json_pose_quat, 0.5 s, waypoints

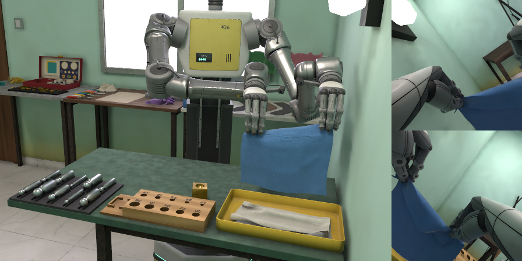R 738 89 1006, 47 -9 -88, 87 -16 47, 0, tips 17 40 135, 24 53 135, 6 55 136, -11 52 131. L 791 262 1038, 46 -11 -88, -86 20 -48, 0, tips 17 -41 135, 25 -54 136, 7 -53 136, -11 -51 132. Base. Camera 1780 -116 1303, -96 3 -28, 2 100 2
{"right": {"position": [0.738, 0.089, 1.006], "rotation": [0.189, 0.744, 0.621, 0.156], "gripper": 0.000, "thumb": [0.017, 0.040, 0.135], "index": [0.024, 0.053, 0.135], "middle": [0.006, 0.055, 0.136], "ring": [-0.011, 0.052, 0.131]}, "left": {"position": [0.791, 0.262, 1.038], "rotation": [0.151, -0.602, 0.760, -0.194], "gripper": 0.000, "thumb": [0.017, -0.041, 0.135], "index": [0.025, -0.054, 0.136], "middle": [0.007, -0.053, 0.136], "ring": [-0.011, -0.051, 0.132]}, "base": [0.000, 0.000, 0.000]}

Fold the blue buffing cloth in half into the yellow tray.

{"right": {"position": [0.761, 0.095, 1.000], "rotation": [0.196, 0.742, 0.619, 0.164], "thumb": [0.019, 0.060, 0.129], "index": [0.023, 0.045, 0.132], "middle": [0.007, 0.048, 0.133]}, "left": {"position": [0.812, 0.268, 1.032], "rotation": [0.157, -0.600, 0.758, -0.201], "gripper": 0.001, "thumb": [0.019, -0.059, 0.129], "index": [0.022, -0.045, 0.132], "middle": [0.006, -0.047, 0.133], "ring": [-0.011, -0.052, 0.132]}}
